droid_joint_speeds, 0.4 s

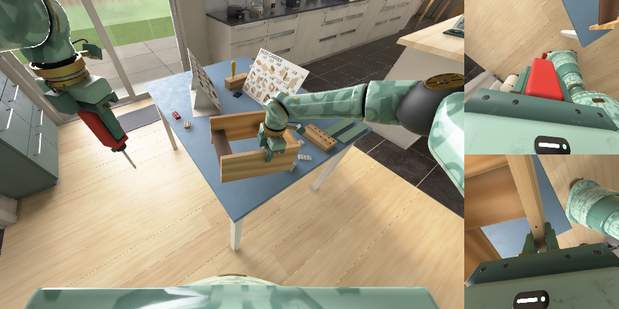R joints 94 19 -119 75 -100 74 -72, 515 -129 214, -2 1 -100, -97 -25 2, 15. L joints 117 59 -102 113 142 -114 75, 404 280 445, 1 1 -100, -28 -96 -1, 42. Torso joints 459. Base. Head 0 50. Camera 110 0 712, 64 0 -77, 0 -100 0

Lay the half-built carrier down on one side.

[-0.41, -0.22, -0.05, -0.56, 0.02, -0.16, -0.32, 1.00, 0.00, 0.00, 0.00, 0.00, 0.00, 0.00, 0.00, 0.71, 0.000, 0.000, 0.000, 0.000, 0.00, 0.00]
